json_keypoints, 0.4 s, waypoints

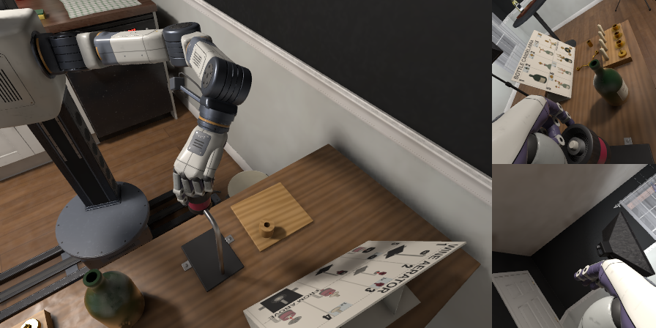R 469 91 612, 35 94 5, 84 -33 43, 96, tips 15 -12 123, 21 106 124, 4 106 125, -13 107 122, -28 104 102. L 590 476 311, -1 1 -100, -68 73 1, 44, tips 15 -6 125, 15 -87 125, 6 -44 74, -9 -40 66, -21 -39 59. Camera 962 462 780, -64 21 -74, 29 96 2
{"right": {"points": [426.9, -21.4, 606.1, 420.0, 110.3, 586.5, 517.2, 71.8, 636.8], "thumb": [14.9, -12.0, 123.1], "index": [21.1, 105.6, 124.2], "middle": [3.9, 106.3, 125.3], "ring": [-12.6, 106.7, 121.6], "little": [-28.1, 104.4, 102.2]}, "left": {"points": [591.1, 475.6, 431.1, 568.5, 499.9, 311.4, 612.4, 453.1, 310.8], "thumb": [15.0, -6.3, 124.7], "index": [14.6, -87.4, 125.5], "middle": [6.2, -43.5, 74.1], "ring": [-9.5, -39.7, 65.8], "little": [-20.9, -39.0, 59.1]}}

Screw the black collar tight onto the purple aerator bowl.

{"right": {"points": [427.3, -22.1, 605.7, 420.7, 109.6, 586.3, 517.8, 70.8, 636.4]}, "left": {"points": [591.7, 474.6, 432.5, 559.3, 475.4, 312.6, 623.6, 474.4, 312.4], "thumb": [15.0, -6.2, 124.7], "index": [14.8, -87.6, 125.4], "middle": [6.2, -43.3, 74.5], "ring": [-9.5, -39.8, 65.5], "little": [-21.3, -39.3, 58.6]}}
